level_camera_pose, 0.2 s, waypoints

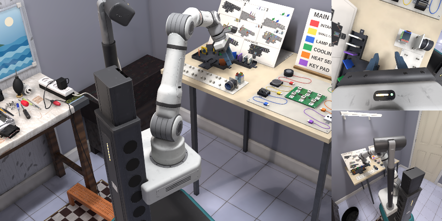R 242 1088 1950, 39 91 -14, -33 0 -94, 46. Base. Camera 1968, -4 57 82, 100 7 0
R560772738539591486467500406046 B500500500

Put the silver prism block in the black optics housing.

R562772733542591497493500400046
